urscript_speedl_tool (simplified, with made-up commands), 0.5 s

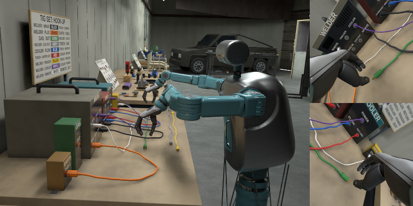R -26 440 2119, -5 99 16, -100 -5 -1, 29, tips 15 25 124, 24 69 126, 6 69 126. L -29 441 1377, -4 99 -12, 100 3 -1, 28, tips 14 -25 125, 24 -68 125, 6 -69 125. Base. Camera 1324, 1 21 98, 100 -3 0

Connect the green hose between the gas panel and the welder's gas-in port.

right: speedl(in_tool([0.000, 0.008, 0.012, 0.00, 0.00, 0.00]), a=5)
right: rq_move(179)
right: set_thumb([0.000, 0.000, 0.000])
right: set_index([0.000, 0.000, 0.000])
right: set_middle([0.000, 0.000, 0.000])
left: speedl(in_tool([0.004, -0.009, 0.011, -0.01, 0.00, 0.00]), a=5)
left: rq_move(180)
left: set_thumb([0.000, 0.000, 0.000])
left: set_index([0.000, 0.000, 0.000])
left: set_middle([0.000, 0.000, 0.000])
set_base([0.000, 0.000, 0.000])
